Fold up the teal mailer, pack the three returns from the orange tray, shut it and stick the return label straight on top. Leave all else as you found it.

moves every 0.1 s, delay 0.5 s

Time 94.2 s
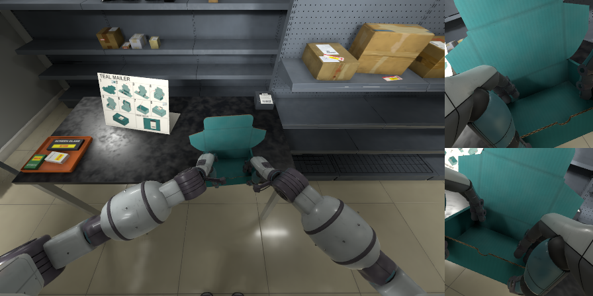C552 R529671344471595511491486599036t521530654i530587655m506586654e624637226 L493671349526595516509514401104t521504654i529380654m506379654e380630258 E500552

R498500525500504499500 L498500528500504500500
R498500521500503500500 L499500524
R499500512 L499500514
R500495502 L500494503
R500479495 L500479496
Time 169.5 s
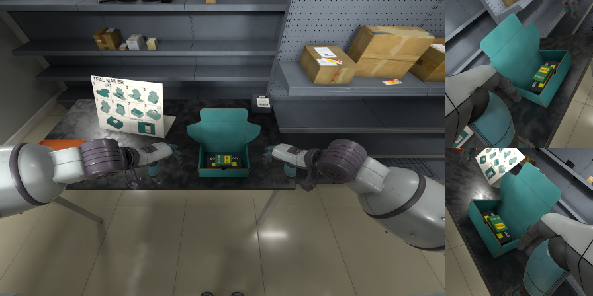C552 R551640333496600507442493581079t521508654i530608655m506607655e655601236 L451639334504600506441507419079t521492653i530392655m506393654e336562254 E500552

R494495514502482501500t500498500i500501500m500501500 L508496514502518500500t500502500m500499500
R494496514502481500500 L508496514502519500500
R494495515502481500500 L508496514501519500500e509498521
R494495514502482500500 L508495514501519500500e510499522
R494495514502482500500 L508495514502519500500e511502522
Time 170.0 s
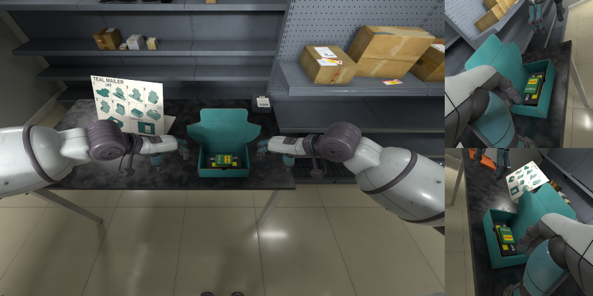C552 R548638341494599508418491557071t521513654i530604655m506604655e654599247 L455637341506600508418509444070t522487653i530396655m506397655e338561262 E500552

R494496513501482500500 L508496514502519500500
R493495514502481500500 L508495515502518500500
R494494515502481500500 L508495514502518500500
R494495514502482500500 L508497514502519500500
R493495514502482500500 L508496514502519500500
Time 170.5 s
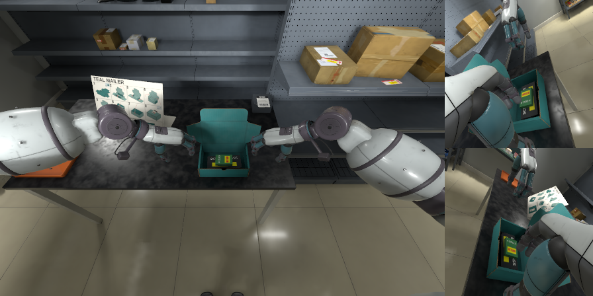C552 R545636347491599510405489529072t521512654i530605655m506604655e651600256 L459635348508599509405510471071t522488653i530396655m506396654e342560270 E500552

R493495514502482500500 L509496514502518500500e518504525
R494495515502482499500 L508495514502518501500e519502525
R494495514502482499500 L508495514502519501500e520502526
R493495514502481499500 L508496514502519500500
R493496514501481499500 L508497514502518500500
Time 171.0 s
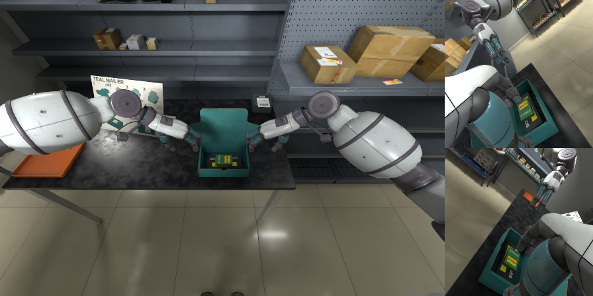C552 R542633354488599509401488496072t521512654i530605655m506604655e643603269 L463633355512599509401511504071t522488653i530396655m506396654e349564281 E500552

R493494515502482500500 L508495515502518501500
R494495515502482500500 L508495515502518501500
R494496516502483499500 L509496517501517501500
R494496522502485499500 L509497522501515501500e528497526
R493498534 L508498534501509501500e531496527
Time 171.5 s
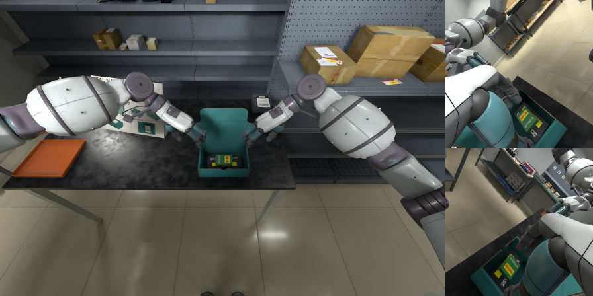C552 R538631362485598508409489459072t521512654i530605655m506604655e630602287 L468631362516598508409511541071t522488653i530396655m506396654e361566296 E500552

R492501543500497500500t500501500i500499500m500499500 L507500543m500501500e532497526
R494507539t500502500 L506507539e529502521
R496514529500501499500t500508500i500494500m500497500 L504514529501498500500e521505514
R498521515501503499500t500501500i500499500m500499500 L502521515501497500500
R499523504t500498500 L500524505
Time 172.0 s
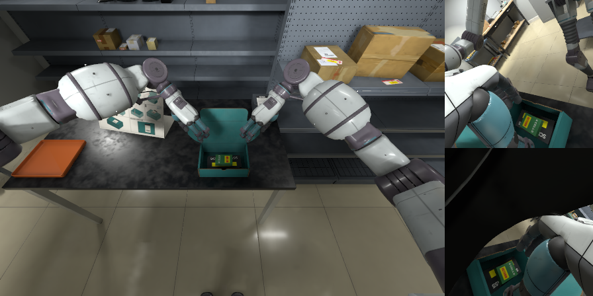C552 R534628372482598506425491434072t521512654i530605655m506604655e618599301 L472629372517598506425509566072t522488653i530396655m506396654e375567310 E500552

R500517499501502500500m500501500 L500517499
L500507499501499500500
R501500501501501500500
hold
R500501499500501500500t500501500i500499500m500498500 L500500500500499500500t500498500i500501500m500502500
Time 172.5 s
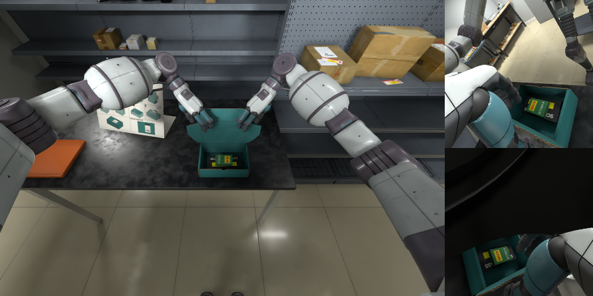C552 R532633386482598505425490434065t522516654i530601655m506602655e609597308 L474634387517598506425510565071t521488653i530396655m506397655e384569315 E500552

R499501499501507501500m500499500 L500501499500493499500t500495500i500504500m500504500
R499503498501514501500t500509499i500495499m500497499 L501502498501486499500m500505500
R500503497501518502500t500501500i500499500m500498500e519509480 L500503496501482498500t500496500i500504500m500504500e477501483
R500502496501519502500t500502500i500497500m500496500 L500502495502481498500t500497500m500501500
R500501494501519502500t500505500i500496500m500499500 L500502494502481498500t501485498i500510499m500505499
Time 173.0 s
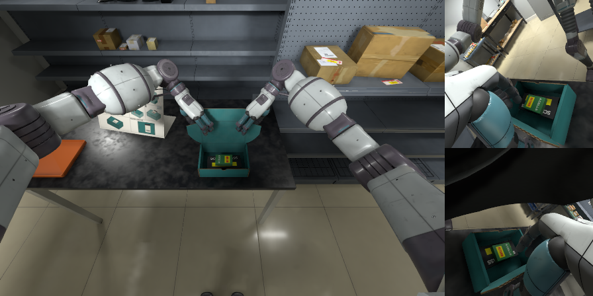C552 R532638387483598507424491436070t521513654i530603655m506603655e609599307 L474638387517598507424509564071t521488653i530396655m506397655e385571315 E500552

R499501493501518502500t501518498i500488499m500496499 L501502492501481498500t501478497i500514498m500508499
R499501493501518502500t503532494i500480497m500490498 L501500493501481498500t503466492i500522495m500513497
R498500494501519501500t504538490i500477495m500486497 L502500494501481499500t504470492i500517496m500513497
R496500494501519501500t504527492i500486497 L504500494501481499500t503478494i500512498m500514498e483493487
R495500494501519501500t502517495i500492499m500489499 L506499493501481499500t501492499i500502501m500508500e485491489
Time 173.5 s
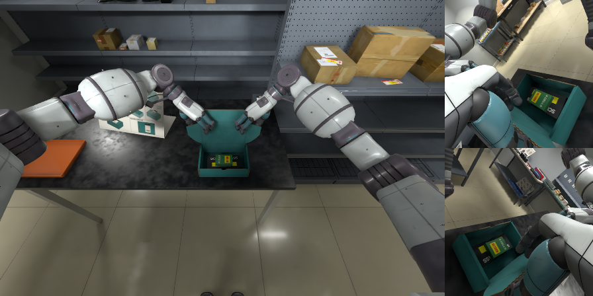C552 R532639386484598513410490458062t521517653i530599655m506599654e617604298 L475639386516598513410509542060t521482653i530402655m506402655e375572308 E500552

R493501494500519501500t501504500i500499501 L506500493500481499500t500502502i500497502e488491491
R493499495500519501500t501499502i500502502m500495501 L507500495500481498500t501504502i500496502m500503501e491491493
R491499495500518501500t501494502i500506502m500499501 L509500496500481498500t501506502i500494502m499499501e493492495
R489500495500518502500t501490503i500508503 L511500495500482498500t501507502i500494502
R486501496500517502500t501484503i500512503m499506502 L513500495500484499500t501511502i500490502m499492501
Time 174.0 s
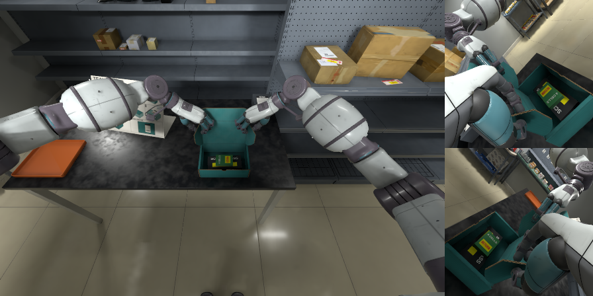C552 R531639383487597519402490486013t522548648i530574650m506588652e623607289 L475640383512597519401510514012t522453648i530426650m506415652e367570301 E500552

R486500497500514502500t501486502i500511502m499508502 L514499497500486499500t502510501i500491501m500491501
R490501498500508501500t501490501i500507500m499508501 L510500498500491499500t503507500m500492501
Rt502495501m500506501 L504501500m500494501
Rt502498500 Lt503500500
Rt502500500 Lt503499500
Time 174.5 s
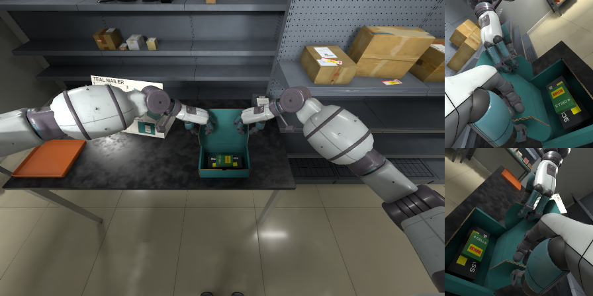C552 R527639380493597522403488522023t520537652i530580654m507582653e627611281 L479640381507597522403512478027t519466652i530419654m506419653e363566298 E500552

Rt502502499 Lt502497500i500501500m500499500
R500500500t503501499m499502500 L500500500t501493499i500503499m500501499
R505494500496495502500t502501500i500501500 L496494500496505498500t501494500i500502500e499499499
R510486500491490504500i500502500 L491486499491510496500t500498500i500498500m500499500e499502498
R513480501489487505500t500502500i500503500m500500499 L488480500489513495500t500502500i500495500m500498500e501503500
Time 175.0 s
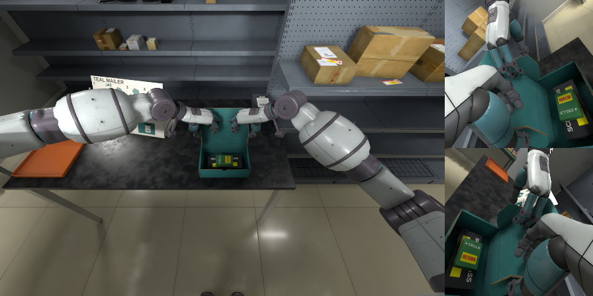C552 R524639380494597523406487532047t520522654i530589654m506591655e626613281 L482640380506597523406513468046t521477653i530411655m506409655e363567299 E500552

R513481500488486505500 L489481499488513495500t500503500i500495500
R517484500489492504500 L484484499489507496500t500502500m500499500
R523487500491500502500 L478487499491499497500
R530493498492508500500 L471493498492491500500
R533495498493514499500 L468496498493486501500e482487483
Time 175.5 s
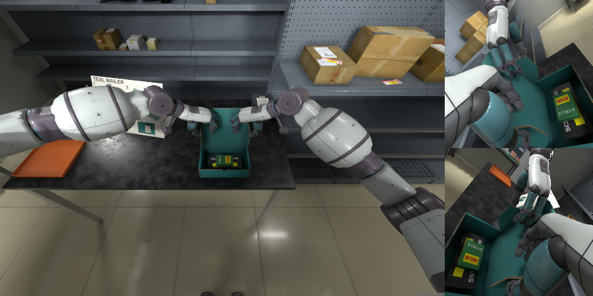C552 R526637379490598517404486526049t522521653i530590654m505593655e626611283 L481637380509598517405514474042t521474653i530412654m506410654e363567298 E500552

R529498500493517499500 L471498500494483500500
R523499503494517501500 L479499502494483499500
R513502506494517503500 L488502505493483497500
R506502508494517505500 L494502509494483495500
R502502509494517506500 L498503509495483494500
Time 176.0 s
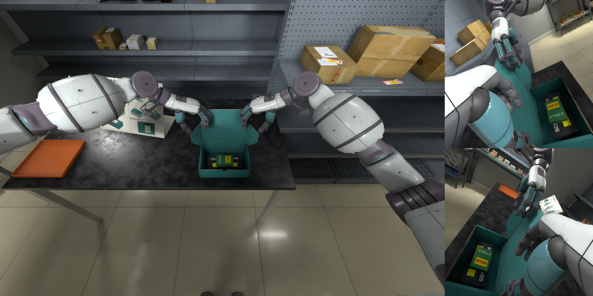C552 R537629378484599499404485524048t522523653i530592654m505592654e631604283 L470630378516599499405515474048t521477653i530408654m506408654e358565293 E500552

R501502509495517506500 L499503508495483494500
R501503507495516506500 L499502508495483494500e496497496
R501502507495516506500e504503492 L499502508495484494500e496496497
R501502508495517506500 L499502508495484494500
R501503508495517505500 L499503507495484494500
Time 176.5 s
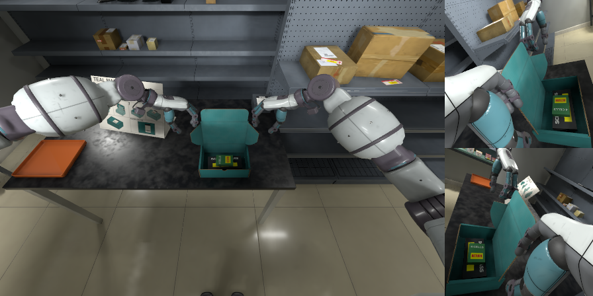C552 R545629380478597493417485554048t522523653i530592654m505592654e635605278 L462630380522597493418514444048t521477653i530408654m506408654e353563288 E500552

R500504508494516505500 L500503508495484495500
R499505508494513505500 L502506508494487495500
R492513508492504502500 L509513509492496498500
R484521508490494500500 L516521509489506501500
R479523507489492499500 L520522507489508501500
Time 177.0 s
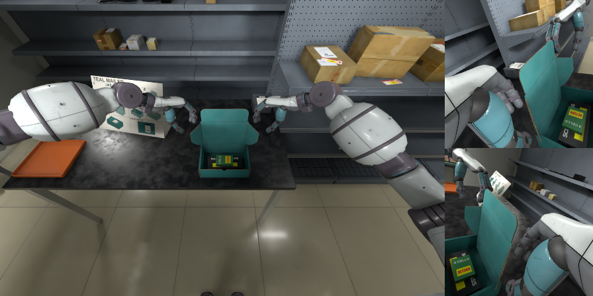C552 R545630384467594492436484575048t522523653i530592654m505592654e636606275 L462631384533594492437515423048t521477653i530408654m506408654e352562287 E500552

R481520504489496499500 L518520503489504500500e520507521
R485513497491505500500 L514513497491495499500
R488507491493512501500 L512506492493487499500
R491504489496516502500 L509505489497483498500
R493503491499518503500 L508503491500482497500
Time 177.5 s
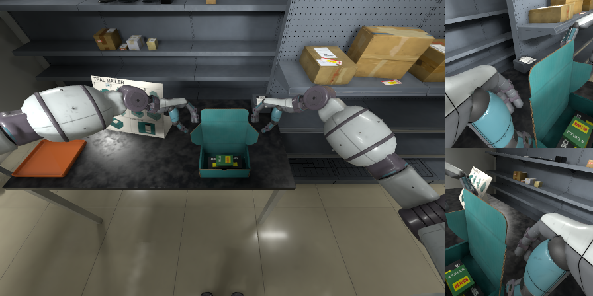C552 R541636388461590481446494584048t522523653i530592654m505592654e629609281 L467637388538590481447505415048t521477653i530408654m506408654e359567295 E500552

R494503494502518504500 L506503494502482496500t501499500
R494504494503517504500 L506503494503483496500
R495504489503509503500 L506504489503491497500t502499500e493505490
R496505484502500502500 L504505484502500498500
R497506483501494501500 L503506483501506499500
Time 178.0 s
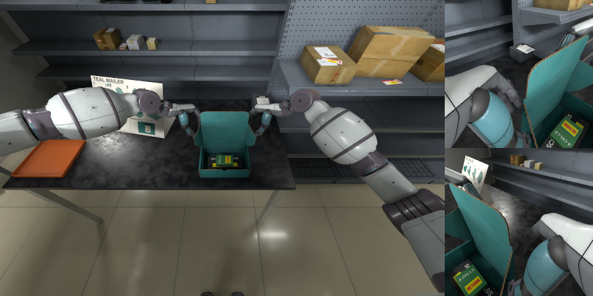C552 R534642386456587476459505591048t521523653i530592654m505592654e628613278 L473642386544587477461495408049t520477653i530408654m506408654e360566296 E500552

R497509484500493500500 L503509483500508500500
R497512485500492498500 L504511485500508502500
R496513485501492496500t502500500 L504513486501508504500
R496514487503492493500 L505514488502507507500
R495515489504493490500t502500501 L505515489504507510500t502500501
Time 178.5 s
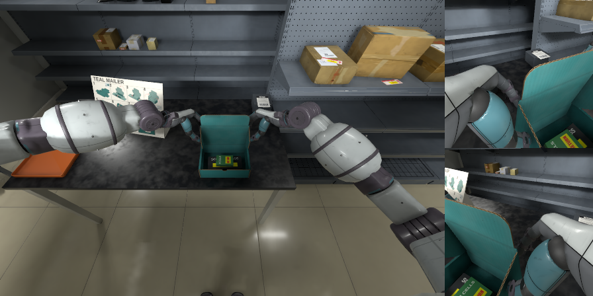C552 R531643380449585487474499597048t520524653i530592654m505592654e631616269 L476644380551585488476500403048t521476653i530408654m506408654e356567291 E500552

R495518490504495487500t502500501 L505518490504505513500
R495519491504496486500 L504519491505504515500
R496519492504496485500t502503500 L503519493504504516500i500502500
R497517494502494484500 L503518494502505516500t502497499e514498517
R498517495498492486500m501499501 L502517495498507514500t502496499e516493520
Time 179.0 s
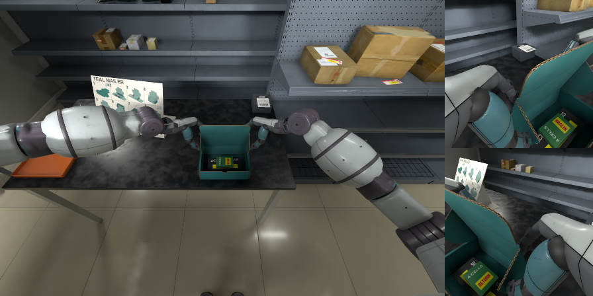C552 R530649373455588482462499592049t521523653i530593654m505592654e632616268 L477649373545588483464500407049t521477653i530407654m506408654e357567291 E500552

R499518496495491488500t502503499 L501517496495509512500i500501500m500501501
R500514498496493493500t501503499 L500514498495507507500t502496500m500499501
Rt499500500m500501501 Lt500494500i500503500m500501501
L499501500499500501500t499501500i500499500m500499500
R501501499 Lm500499501
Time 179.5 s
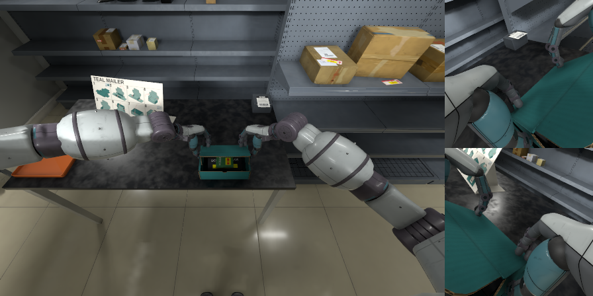C552 R529658369482597486453504588050t522522654i530593654m506593654e630615273 L478659369518597487454496411051t521479654i530407654m506407654e363567299 E500552

Rt499499500 L499501500
R499501500499500499500t499499500i500501500m499502501 L499500501t499502500i500499500m499499501
R490500495502496496500t499495500i500505500m499506501 L499493501t499505500i500496500m499495500
R479499489506491492500t500492500i500508500m499511501 L500484501500501500500t500508500i500492500m499490500
R471498485508488489500t500490500i500510500m500516500 L504484507500506501500t500510500i500490500m500489500
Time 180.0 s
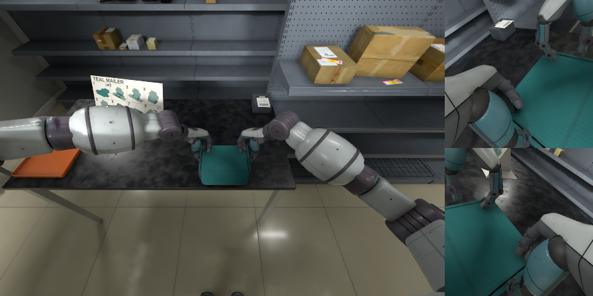C552 R530662368491598481446511584047t522524653i530592654m506592654e628615275 L478663368509598481448488415046t522474653i530409654m506407654e366566302 E500552

R470498485509488489500t500489499i500510500m500517499 L509491512500513502500t500511500i500489500m501490500
R471499485508488489500t500489500i500511500m501515499 L512497516500517502500t500511500i500489500m501491500e519489521
R472499484507488490500t500489500i500512500m501510499e486501513 L514498517500518502500t500511500i500489500m500490500e521490521
R473500481504490494500t500489500i501515500m500506500e489502510 L513497518500517502500t500511500i500490500m500490500e521493519
R474501477501491499500t500489500i501516499m500505500 L513497517500517502500t500510500i500491500m500491500
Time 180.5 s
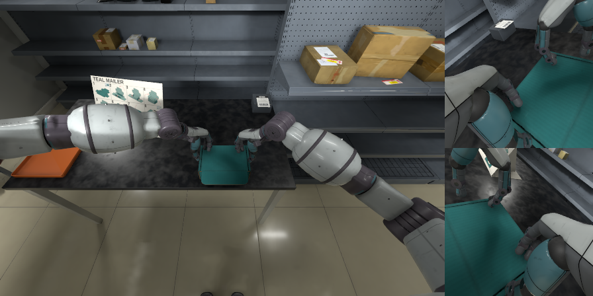C552 R524662365500599487441511580061t521518654i530599654m505600655e625615278 L478658368508598481447488416061t521482653i530401654m505400655e366564302 E500552

R476502475499492501500 L512498515500518502500t500507500m500494500
R477501476498493501500m500501500 L513497516501518502500
R477501476497493501500 L513497517501518502500
R477501477498493502500i501499501 L513498516501517502500
R485502484498495501500i501497501 L512498516501517503500e526501516
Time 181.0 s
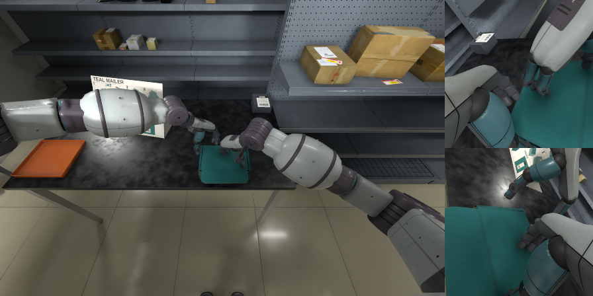C552 R511660357516599501428511568098t521500653i529619655m506619654e619617282 L484657376499598480425486435095t521500653i530384655m506384655e376560312 E500552

Ri501496501 L512499515501517503500e528501515
R500501499499499500500i501496501 L509511513500513502500e525508511
Ri501496501 L506526509500507501500e519517506
Ri500497500 L501532500e510518501
L500523495e502511498
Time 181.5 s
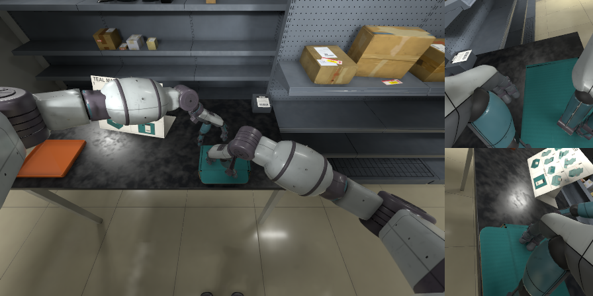C552 R499660344513599501420510558109t521494653i530627654m506621654e615620282 L490655384489598483409483462105t521505653i530380655m506380655e389562320 E500552

Ri500497500 L499513495e499505498
L500513494e500506499
L500507498
L500502500
Ri499500500 L500502500
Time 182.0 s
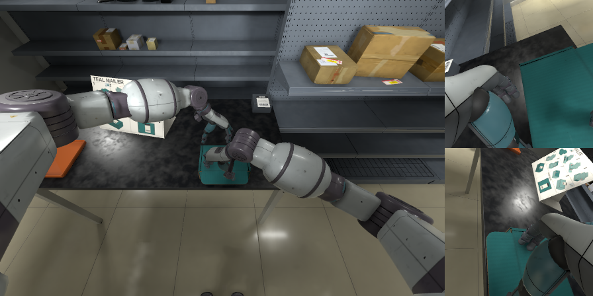C552 R498661344513599500419511557106t521494653i530621655m506621654e615620282 L493665388484598485405481476104t521505653i530380655m506380655e397568323 E500552

Ri499501500 Lt500499500
hold
hold
R501501500500499507500 Lt500498500
R503502499500498514500
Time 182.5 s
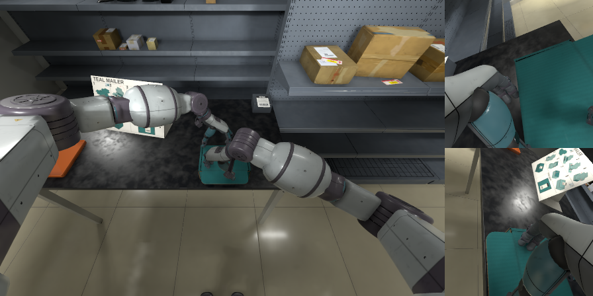C552 R498661344513599500419511557106t521494653i530620654m506621654e615620282 L493668387484598486405481476105t521506653i530380655m506380655e397569323 E500552

R505503499500498517500
R505502499501498518500 Lt500498501
R505502499501498518500
R505503499500498518500 Lt501497501
R505504499500498519500t501501500
R506506499500498519500
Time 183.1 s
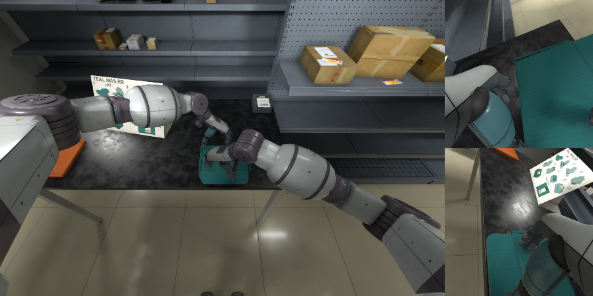C552 R499661343504600500417504556106t521494653i530621654m506621654e619620278 L493668387484598485405481476105t521505653i530380655m506380655e397569323 E500552

R507508499501498519500e517493482
R507509500501499519500t502502500e514494484
R507510501502499519500
R507511500502499519500t500502500
R507513501502499518500
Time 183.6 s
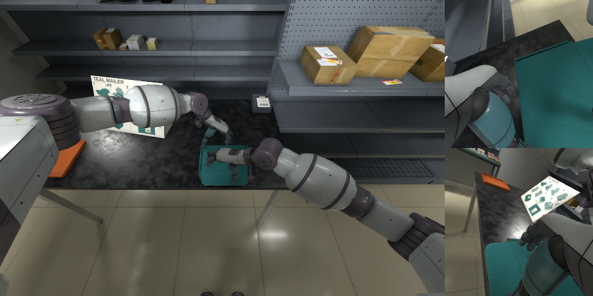C552 R499662342470595500418475552107t520493653i530621654m506621654e631619265 L493668387484598486405481476105t521505653i530380655m506380655e397569323 E500552

R507514501503501518500 Lt500497500
R506519502505503516500t497500500e471541456
R506523502506505513500t496500500e469538458
R504518502505504508500t495498500 Lt501497501
R501509502t493497500
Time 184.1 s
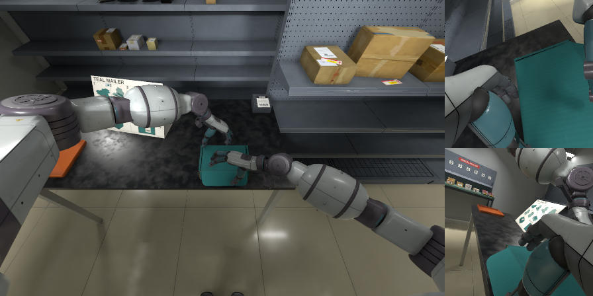C552 R502665342442582500429450549104t524496653i530621654m506621654e634621255 L493668387484598486405481476105t521505653i530380655m506380655e397569323 E500552

R499496507t494499500
R500490512t494501500
R499486514501500499500
R498483513501499497500t495506500
R497482512501499496500t495507501
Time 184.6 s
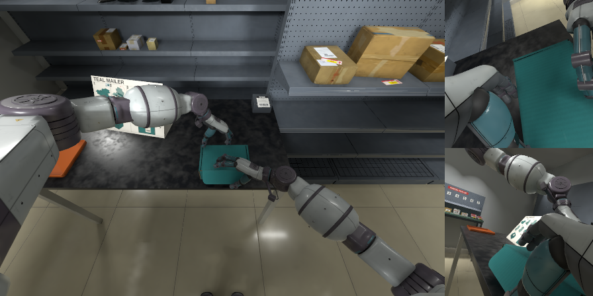C552 R504671343427568507443434549105t524496653i530621654m506621654e624634240 L493668387484598486405481476105t521505653i530380655m506380655e397569323 E500552

R497482511501499496500t496507501 Lt502497500i502500500
R497482510500498496500t496507501
R497481510499498497500e511482525
R496481511498497497500t497506501e509482527 L500503498500501498500t503496501i502500500
R496483512497496497500t498506501
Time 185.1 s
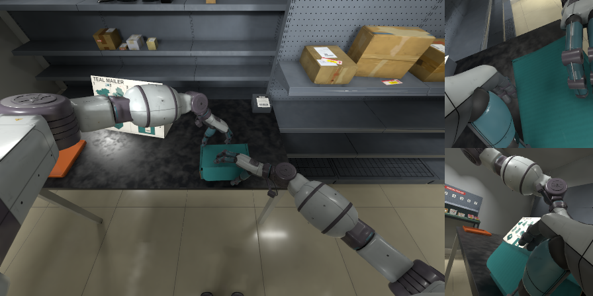C552 R504667347428569509443434549110t521491652i530621654m506621654e625633244 L493668387483598486405480476105t521505653i529380654m506380655e397569323 E500552

R495485514497496495500 Li502500501
R495489515497496494500t499505501 L501504497t504495502
R497493512498498495500 Li502500500
Lt505495502
Rt496508501
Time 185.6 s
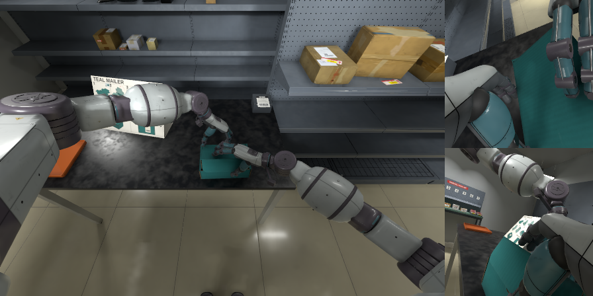C552 R503658352433574505437439548106t519495653i530621654m506621654e631622257 L492667388483597486405480477105t520506652i529380654m506380655e398569324 E500552

Lt506494502i503499500
R499498503501498499500t495508501 Lt506494501
R496499503501497494500t495508501 Lt503495501i501502500m500501500
R493500503501495489500 Lt502491502i500506501m500503500
R493501502502495486500t494508501 Lt502484502i500509501m500505500
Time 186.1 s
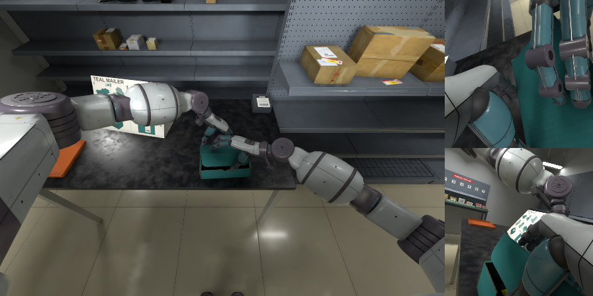C552 R502655356438578500432446549107t523493653i530621654m506621654e632617265 L493667388482597486405479476105t520506653i529380655m506380655e398568323 E500552

R493504502502496485500t493509501 Lt502486502i501507501
R493505501501497484500i501498501 Lt502489502i502504501m500501500
R492505499501498484500i501497501 Lt502493501i502501500m500498500
R494507494501499485500t497503500 Lt502495501i502500500
R496510489501499487500t497502500 Lt502497500i502499500m500498500
